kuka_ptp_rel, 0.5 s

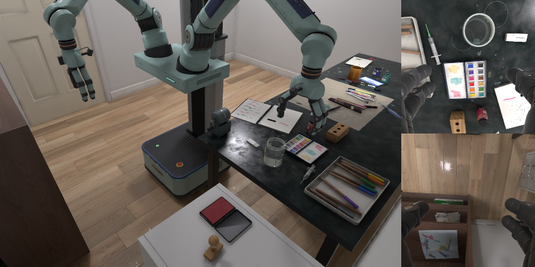R joints -38 58 -8 67 -33 80 -75, 622 119 957, 0 0 -100, 0 100 0, 117, tips 0 -73 177, 15 67 178, -15 67 178. L joints 73 22 -16 83 -13 67 -18, 111 828 926, 0 -1 -100, -1 -100 1, 117, tips 0 72 177, 15 -67 178, -15 -67 178. Torso joints 483. Camera 883 1191 1443, -52 -61 -59, -76 65 -1

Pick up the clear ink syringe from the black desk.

R: PTP_REL {A1 0.03, A2 -0.04, A3 0.01, A4 0.07, A5 0.02, A6 -0.06, A7 0.00}
R: GRIP(111.3)
R: SET_thumb({thumb_x 0.0, thumb_y 1.9, thumb_z 0.6})
R: SET_index({index_x 0.0, index_y -0.4, index_z 0.5})
R: SET_middle({middle_x 0.0, middle_y -0.4, middle_z 0.5})
L: PTP_REL {A1 1.10, A2 9.53, A3 0.09, A4 -16.90, A5 -1.23, A6 9.26, A7 -2.37}
L: GRIP(87.2)
L: SET_thumb({thumb_x 0.0, thumb_y -13.4, thumb_z 0.1})
L: SET_index({index_x 0.0, index_y 10.3, index_z -0.1})
L: SET_middle({middle_x 0.0, middle_y 10.3, middle_z -0.1})
